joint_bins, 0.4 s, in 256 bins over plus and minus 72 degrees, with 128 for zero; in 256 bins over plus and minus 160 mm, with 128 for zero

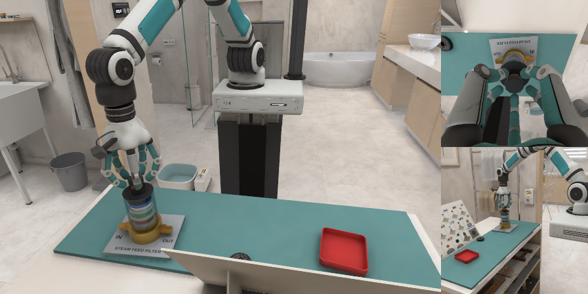R joints 17 36 87 0 58 126, 634 -179 197, 0 0 -100, -80 -60 0, 45, tips 0 -30 147, 29 -10 146, 18 25 147, -18 25 146, -29 -10 146. Torso joints 753. Base. Camera 1131 152 553, -86 -21 -46, -22 98 -4

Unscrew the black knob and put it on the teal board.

128 128 128 128 128 135 71 128 129 128 128 128 128 127 126 128 128 128 128 128 128 128 128 128 128 128
